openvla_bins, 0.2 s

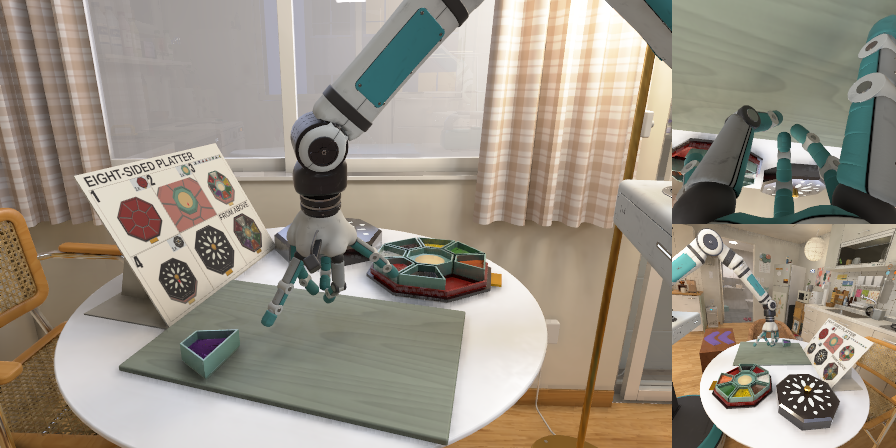R -20 107 735, 1 87 50, -50 -42 75, 17, tips 0 -16 147, 112 -36 130, 10 13 147, -9 13 147, -112 -37 129. Base. Camera 1138, -2 -95 -30

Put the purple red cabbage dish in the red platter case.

95 137 108 127 90 115 27 128 128 128 128 128 128 128 128 128 128 128 128 128 128 128 128 128 128
